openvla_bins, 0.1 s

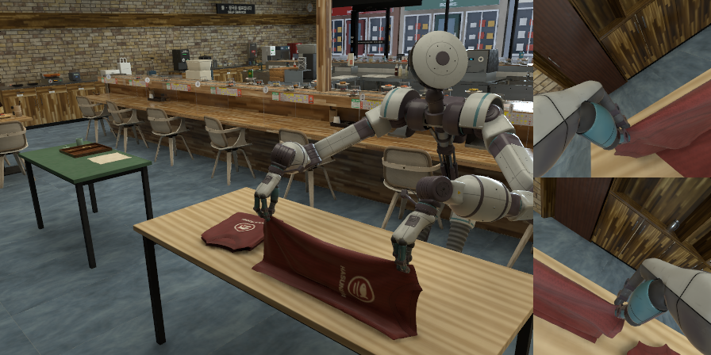R 4 152 1793, 3 96 29, -72 22 -66, 0, tips 23 49 153, 31 67 155, 4 58 153. L 420 269 1379, 3 96 29, 72 -22 66, 0, tips 22 -44 154, 30 -64 155, 6 -65 154. Base. Camera 909, -4 -95 -30

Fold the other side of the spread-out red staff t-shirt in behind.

133 131 134 126 128 129 0 128 128 128 128 128 128 128 128 128 133 131 134 126 128 130 1 128 128 128 128 128 128 128 128 128 128 128 128
